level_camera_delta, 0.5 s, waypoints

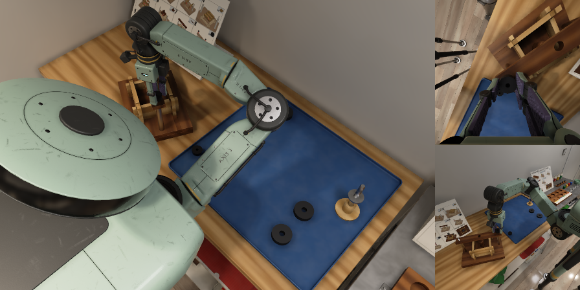R -164 844 772, 1 100 1, 29 -1 96, 31. Base. Camera 1046, 2 82 57, 100 -2 0

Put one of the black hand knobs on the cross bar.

R500505500500564500487 B500500500
